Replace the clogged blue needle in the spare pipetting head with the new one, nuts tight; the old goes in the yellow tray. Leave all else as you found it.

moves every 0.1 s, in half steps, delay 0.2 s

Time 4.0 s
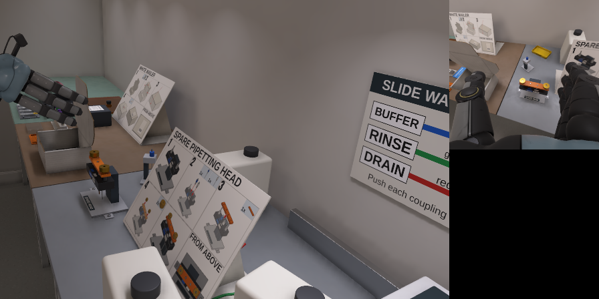C521 R398562485558548565570510430152t500408676i530590678m500590678r470590678e288437439

hold
R508500499505506508500t500503500i500497500m500497500r500497500
R522500500513512519500t500507500i500493500m500493500r500493500
R532500498516518529500t500510500i500490500m500490500r500490500
R536500499516520533500t500511500i500490500m500490500r500490500
R534498499511522535500t500509499i500490499m500490499r500490499
R534496501507522535500t500508499i500490499m500490499r500490499
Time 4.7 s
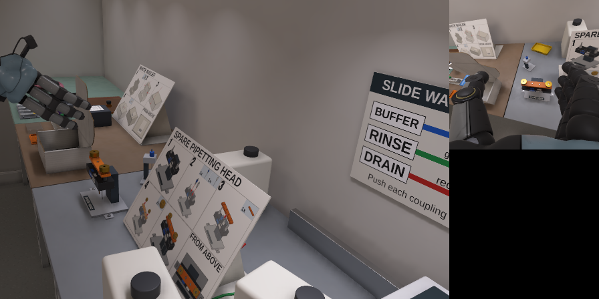C521 R403563484557551564561526425142t500416677i530581679m500581679r470581679e290438439

R532496500505522535500t500506500i500489500m500489500r500489500
R530496500503522534500t500506500i500489500m500489500r500489500
R528498500499522534500t500507500i500489500m500489500r500489500
R526498502498520532500t500508500i500489500m500489500r500489500
R524500502498520530500t500508499i500489500m500489500r500489500
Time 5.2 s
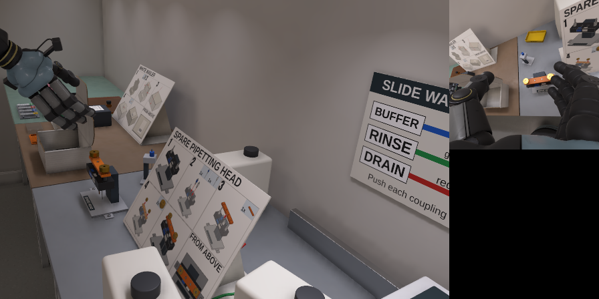C521 R411562484550565557532547418112t500428676i530563678m500563678r470563678e293438439

R524502500498520528500t500509499i500488500m500488500r500488500
R524502500496522528500t500509500i500488500m500488500r500488500
R524504500494522528500t500510500i500488500m500488500r500488500e521506518
R522506500494522528500t500511500i500488500m500488500r500488500e524506522
R522510502494524528500t500511500i500488500m500488500r500488500
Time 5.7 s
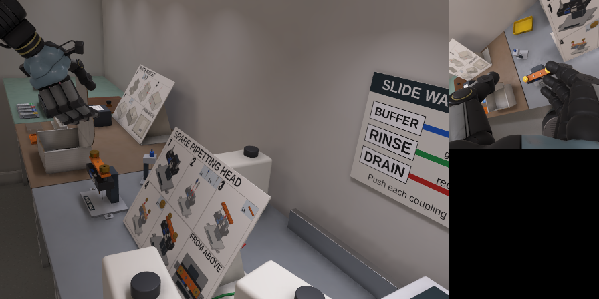C521 R417563484542578547505550413084t500439676i530546678m500546678r470546678e297439441

R522512500492526527500t500510500i500489500m500489500r500489500
R522516502490528529500t500510500i500495500m500495500r500495500
R520518503488528529500t500511500i500496500m500496500r500496500
R518520501488530529500t500512500
R516522501488532527500t500512500
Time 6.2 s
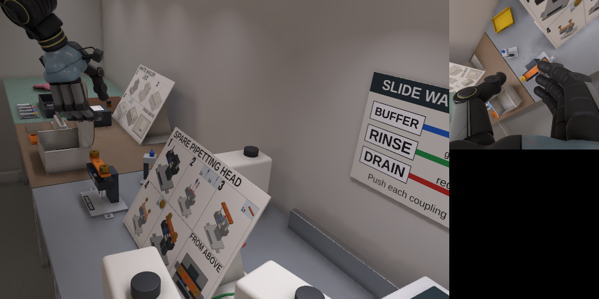C521 R422566484531588535477543412058t500452676i530534678m500534678r470534678e304441446

R516526501488534527500t500507499i500495499m500495499r500495499
R514526503486534525500t500501500i500499500m500499500r500499500
R512526501486534523500t500502500
R510528503486534521500t500506499i500498500m500498500r500498500
R508530503486536521500t500517495i500493498m500493498r500493498
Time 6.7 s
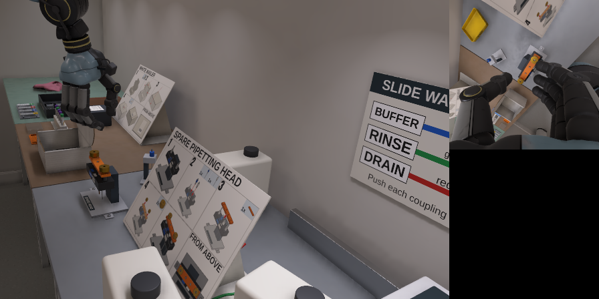C521 R426573484515597517443523421044t500463676i530530678m500530678r470530678e317447457

R508530503487538519500t500502500i500501500m500501500r500501500
R506530500487538515500
R504532500489540511500
R504534502489540509500
R502534502493540508500
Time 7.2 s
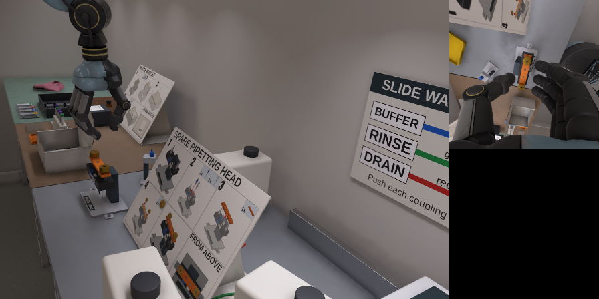C521 R427581484504600504418505443039t500468675i530530678m500530678r470530678e326453468

R502532500496536506500
R500520498498524502500t500499500
hold
hold
hold
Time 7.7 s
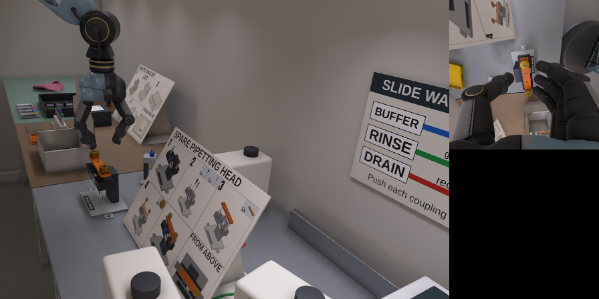C521 R427587484500600500406500465041t500467676i530531678m500531678r470531678e329457474

hold
R500512500500510500500
R500524498500520500500
R502536498500526500500e509518535
R502538498500530500500e509522547
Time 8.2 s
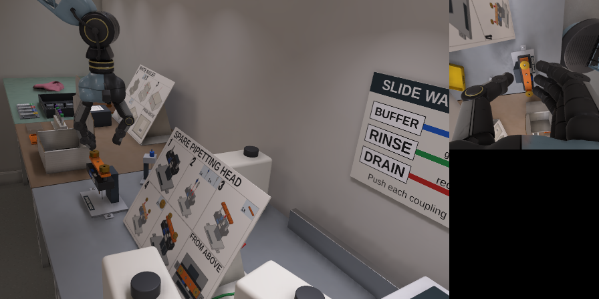C521 R427589484500600500404500471041t500466676i530531678m500531678r470531678e330458475

R500540498500532500500e508526553
R500542498500532500500e508530559
R500544496500526500500e507534561
R500546500498518500500e510534553
R500542498498510500500e511532545
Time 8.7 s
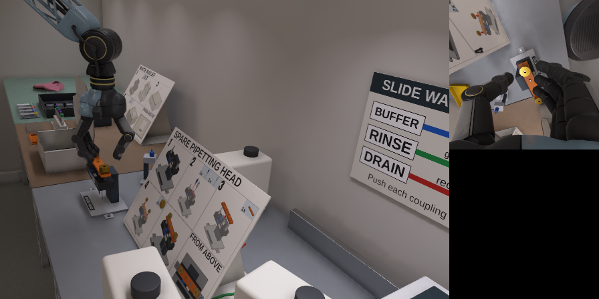C521 R428598484500600501400500495041t500466676i530531678m500531678r470531678e332463485

R500532498e507526539
R500518500e504516524
R500508500500500500500e501506510
hold
hold
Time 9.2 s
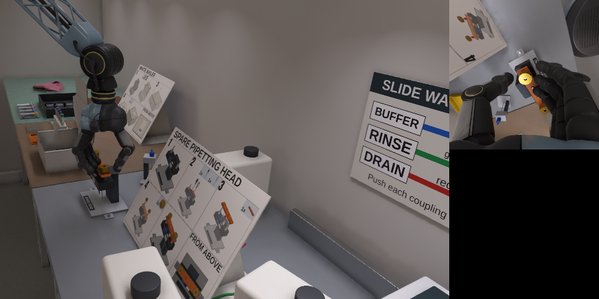C521 R428606484500600500400500501041t500466676i530531678m500531678r470531678e334470496

hold
Rt500513500i500515500m500490501r500515500
Rm500484497
Ri500513500m500483496r500513500
Rm500481493
Rt500503500m500481493
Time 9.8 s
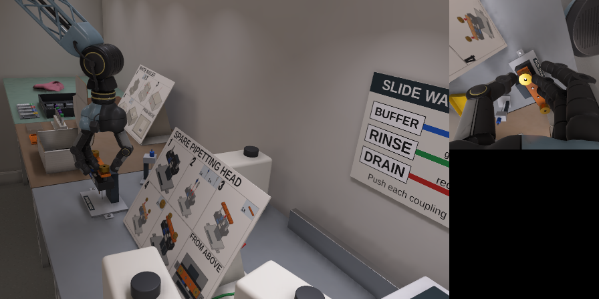C521 R428606483500600500400500501023t500477676i530544678m500523678r470544678e334470496

R502498500t500505500
Rt500507499
Rt500509499
Rt500511497
Rt500512496
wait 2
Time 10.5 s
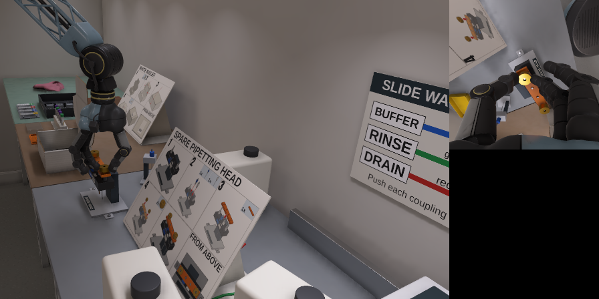C521 R428606483500600500400500501021t500478677i530546678m500523678r470546678e334470496

R500500502502460500500
R500500502502420500500
R498498502502398500500
R498498502500396500500
R498498502500396500500
R500500502500396500500
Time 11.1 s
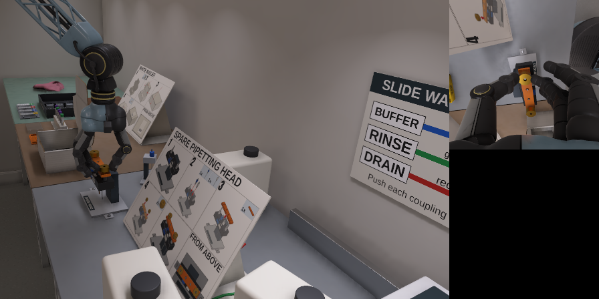C521 R428606484500600500409500459021t500479677i530546678m500523678r470546678e335468490

R498498502502398500500
R498498500502398500500
R500498500502398500500
R500498500500396500500
R500498500500396500500
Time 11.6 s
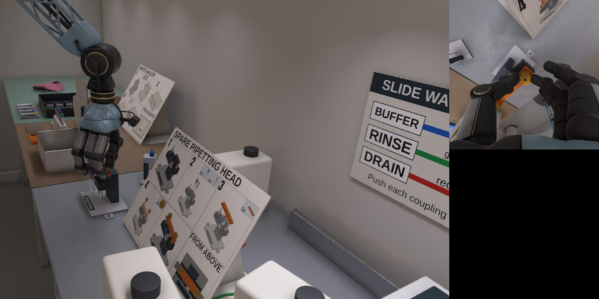C521 R427606484500600500485500401021t500479677i530546678m500523678r470546678e338464477

R500498500502396500500
R500498500502398500500t500500499
R500498498502398500500t500501498
R500498500500398500500
R500498502500396502500t500506496
